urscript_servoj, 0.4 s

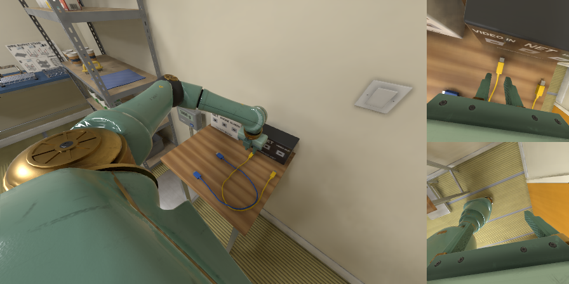R joints 26 142 -13 128 163 -87 40, 275 -387 360, 0 0 -100, 0 -100 0, 110. L joints 89 49 -104 95 92 -76 82, 533 286 67, 24 4 -97, 15 -99 0, 28. Torso joints 364. Base. Head 49 45. Camera 110 62 554, 47 54 -70, 76 -66 0
servoj([0.4615, 2.4782, -0.2274, 2.2384, 2.8512, -1.5205, 0.7025]) # right
rq_move(0) # right
servoj([1.5551, 0.8594, -1.8094, 1.6661, 1.6082, -1.3341, 1.4393]) # left
rq_move(190) # left
set_torso([0.364])
set_base([0.000, 0.000, 0.0000])
set_head([0.8559, 0.7774])

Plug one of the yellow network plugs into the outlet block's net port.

servoj([1.4965, 0.8095, -1.7983, 1.5481, 1.5684, -1.2640, 1.3686]) # left
